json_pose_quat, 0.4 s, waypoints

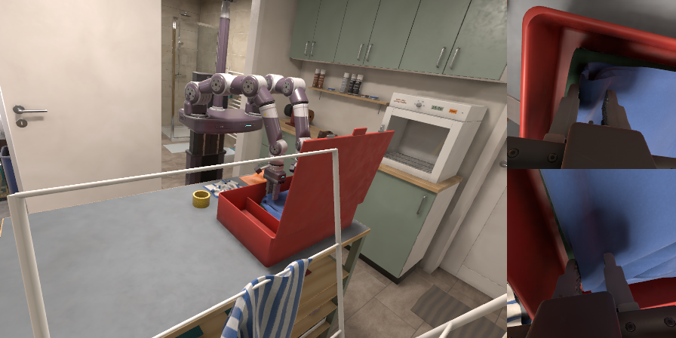R 514 -33 924, 6 1 -100, 100 -2 6, 30. L 513 156 926, 5 12 -99, 100 3 5, 30. Base. Camera 1218 -794 1462, -69 62 -38, 62 78 13
{"right": {"position": [0.514, -0.033, 0.924], "rotation": [0.016, 0.714, 0.700, 0.024], "gripper": 0.030}, "left": {"position": [0.513, 0.156, 0.926], "rotation": [0.026, -0.695, -0.716, -0.062], "gripper": 0.030}, "base": [0.000, 0.000, 0.000]}

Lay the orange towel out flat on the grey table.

{"right": {"position": [0.501, -0.033, 1.071], "rotation": [0.022, 0.713, 0.700, 0.029]}, "left": {"position": [0.501, 0.157, 1.074], "rotation": [0.020, -0.695, -0.715, -0.070]}}
